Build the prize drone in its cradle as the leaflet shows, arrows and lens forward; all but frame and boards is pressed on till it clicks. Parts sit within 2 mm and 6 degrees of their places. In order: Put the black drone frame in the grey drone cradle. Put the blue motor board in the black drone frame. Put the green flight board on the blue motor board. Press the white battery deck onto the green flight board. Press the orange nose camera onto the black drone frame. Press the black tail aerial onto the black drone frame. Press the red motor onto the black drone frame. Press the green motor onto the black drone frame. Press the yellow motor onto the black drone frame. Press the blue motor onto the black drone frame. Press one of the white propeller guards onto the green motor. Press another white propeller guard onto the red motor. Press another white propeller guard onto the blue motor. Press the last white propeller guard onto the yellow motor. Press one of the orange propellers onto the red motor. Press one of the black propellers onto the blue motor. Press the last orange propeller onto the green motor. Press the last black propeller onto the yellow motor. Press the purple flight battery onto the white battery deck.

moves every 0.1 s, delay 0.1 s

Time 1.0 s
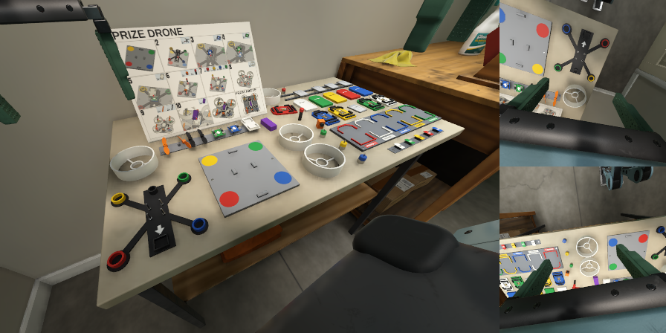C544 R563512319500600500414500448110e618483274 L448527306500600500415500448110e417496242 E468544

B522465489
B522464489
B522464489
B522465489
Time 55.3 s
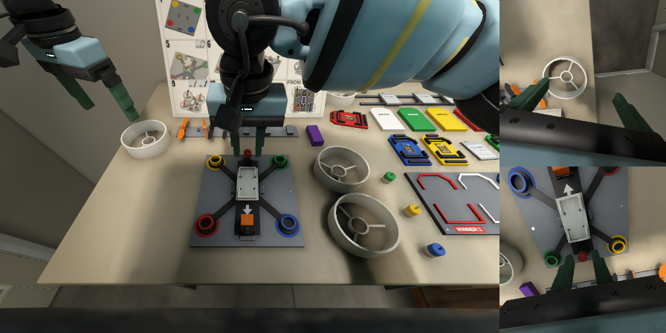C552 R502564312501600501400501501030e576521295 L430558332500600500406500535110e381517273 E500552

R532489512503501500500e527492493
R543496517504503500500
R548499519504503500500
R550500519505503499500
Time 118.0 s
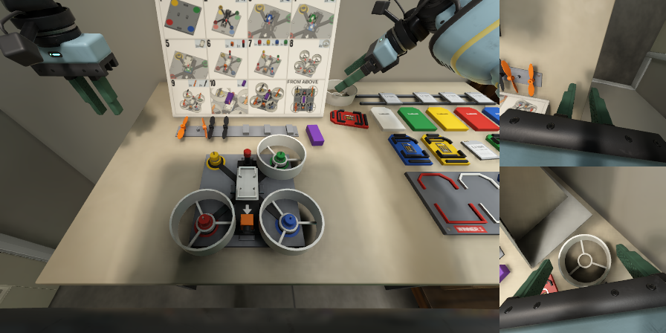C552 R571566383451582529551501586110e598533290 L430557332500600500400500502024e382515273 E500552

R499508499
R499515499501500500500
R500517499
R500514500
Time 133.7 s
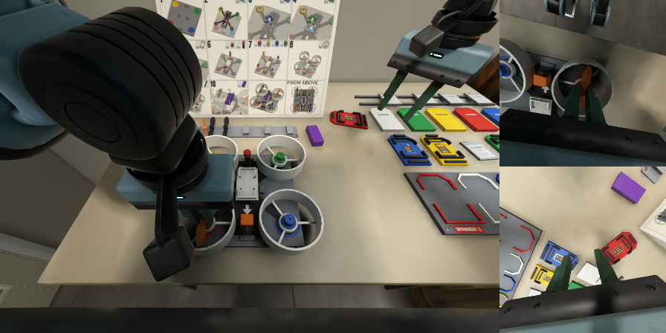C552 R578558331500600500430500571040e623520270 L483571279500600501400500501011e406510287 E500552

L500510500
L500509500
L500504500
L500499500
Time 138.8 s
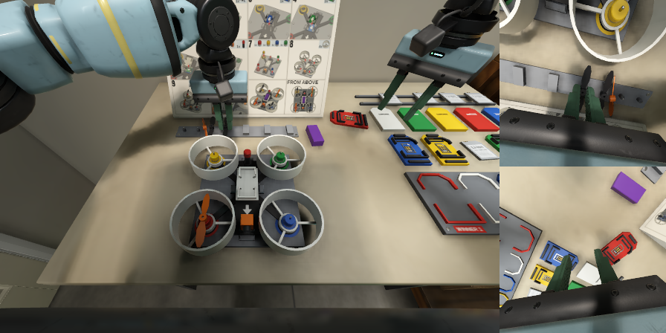C552 R578558331500600500430500571040e623520270 L487575342500600500400500502011e424522296 E500552

L502473497e502484496
L504467492
L511471478
L518480465
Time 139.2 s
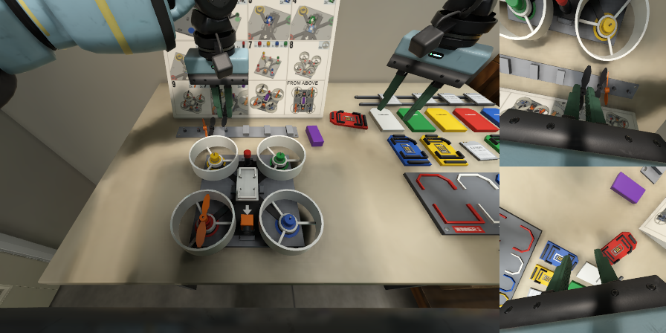C552 R578558331500600500430500571040e623520270 L489563337500600500400500502011e425515295 E500552

L521489458e500486495
L523496456
L523500455
L523500455
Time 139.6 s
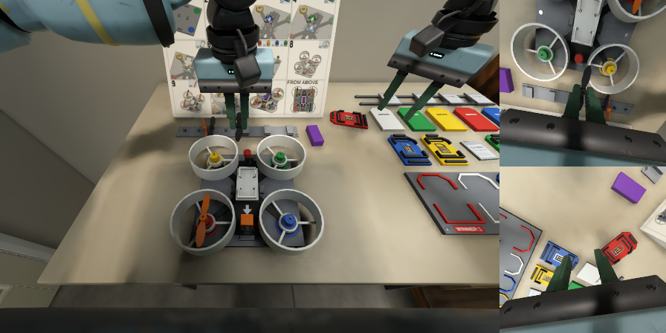C552 R578558331500600500430500571040e623520270 L500560315500600500400500502011e426510293 E500552

L523500455
L523500455e514489497
L523500455
L523501455
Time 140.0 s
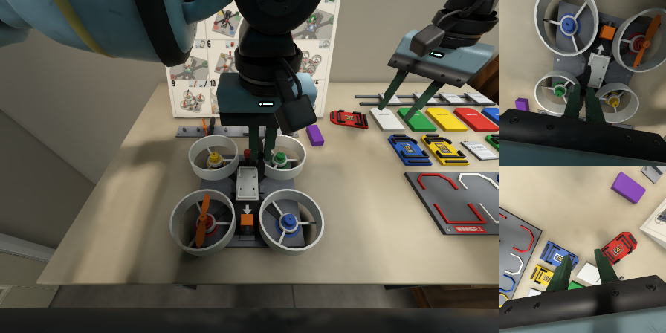C552 R578558331500600500430500571040e623520270 L509559297500600500400500501011e432506292 E500552

L523504455
L522508458
L514514472
L507518487e508502501
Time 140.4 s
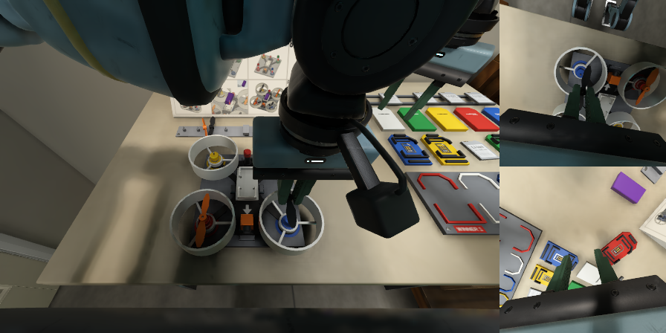C552 R578558331500600500430500571040e622520270 L517563280500600500400500502011e441504292 E500552

L502514496
L501506499
R500500500
L500501500
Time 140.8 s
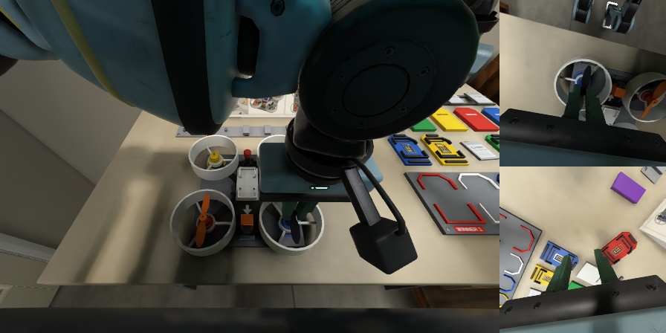C552 R578558331500600500430500571040e623520270 L518567279500600500400500502011e442505292 E500552

hold
L500500500
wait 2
L500501500
L500502500500499500500
L500506499
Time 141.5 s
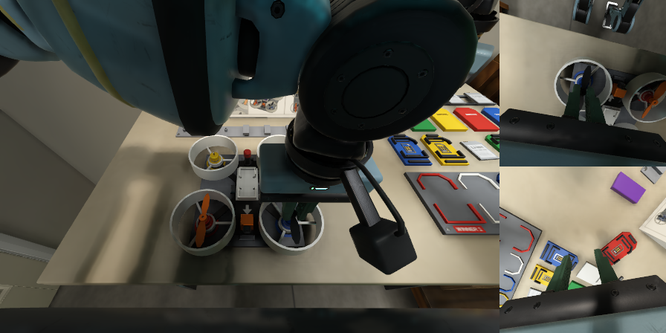C552 R578558331500600500430500571040e623520270 L518567279500600500400500501011e442505292 E500552

L500509499
L499506500
hold
L500504500
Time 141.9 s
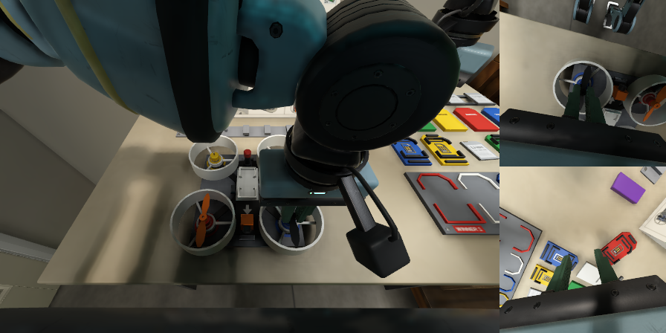C552 R578558331500600500430500571040e623520270 L518570279500600500400500501011e442506292 E500552

hold
hold
L500505500
L500511500
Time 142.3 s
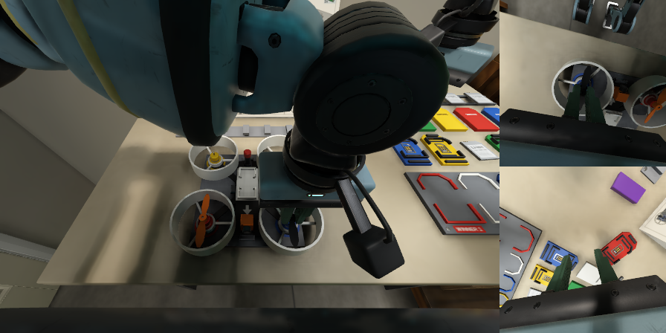C552 R578558331500600500430500571040e623520270 L518570279500600500400500501011e442507293 E500552

L500510500
L500508500
L500503500
L500498500
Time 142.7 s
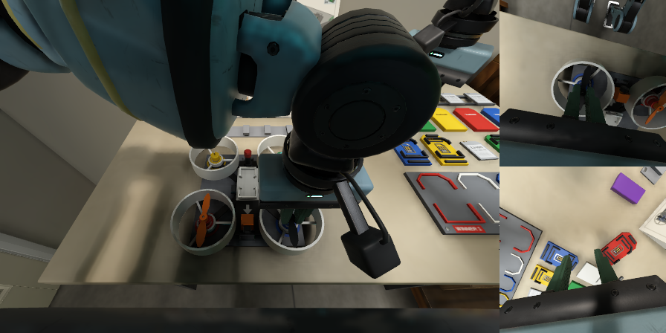C552 R578558331500600500430500571040e623520271 L518571279500600500400500501011e442507293 E500552

L500497500
hold
hold
hold
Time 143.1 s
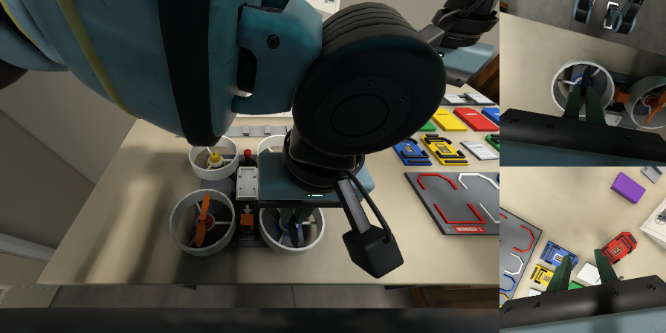C552 R578558331500600500430500571040e623520270 L518570279500600500400500501011e442507293 E500552

L500501500
L500502500501500500513
hold
hold
hold
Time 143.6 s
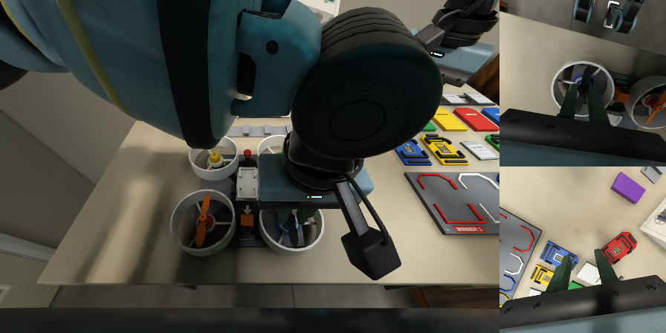C552 R578558331500600500430500571040e623520270 L518571279500600500400500501024e442507293 E500552

L500498500
L500490500
L499482502
L492480512500499499500
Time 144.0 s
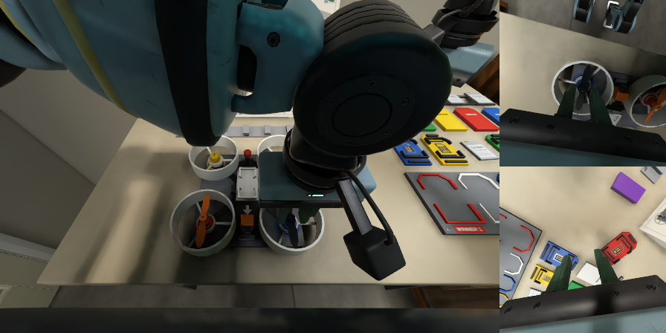C552 R578558331500600500430500571040e623520270 L518568279500600500400500501024e442505292 E500552

L484483523500498498500
L477490533500497497500e469502500
L473496540500496497497e466506500
L472500543500496497500e467510500
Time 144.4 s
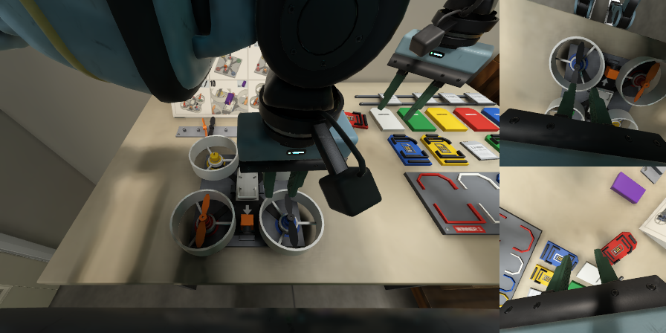C552 R578558331500600500430500571040e623520270 L510562290504600501400504497024e429506292 E500552

L471501543501496497500e469511499
L471500543501496497500e472510498
L471500542500496497500e475511498
L472500542501496497500e477510497
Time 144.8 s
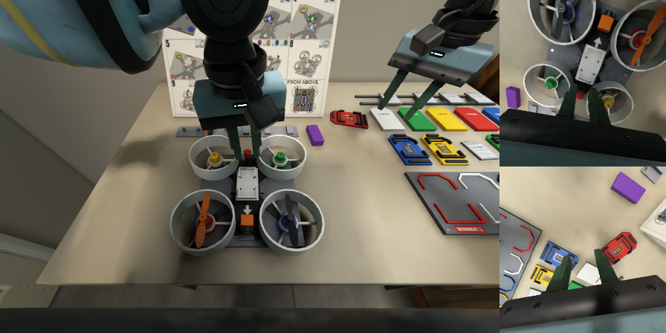C552 R578558331500600500430500571040e623520270 L498561310509600501401509491021e416511291 E500552

L472500543501496497497e482511498
L471500543501496497500e485509498
L471500543501496496500e487508498
L472500542501496496500
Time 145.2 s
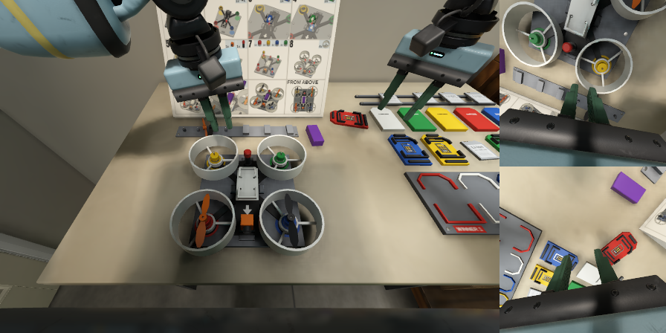C552 R578558331500600500430500571040e623520270 L485561329514599503402514485018e409516291 E500552

L472502541501496497497
L474509539501496497500
L477518534501497497500
L486523521501498498500
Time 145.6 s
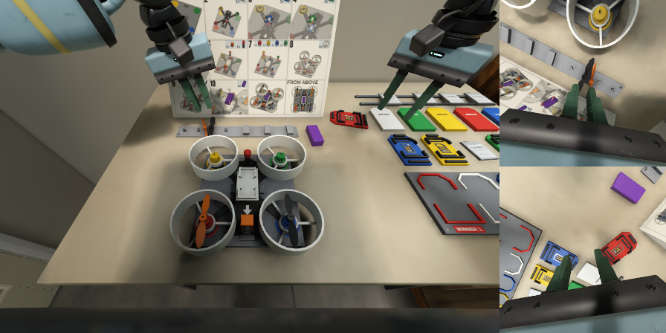C552 R578558331500600500430500571040e623520270 L473564347519598504404520479015e407522292 E500552

L496522508
L500514501500499500500e499503500
L500506500
hold
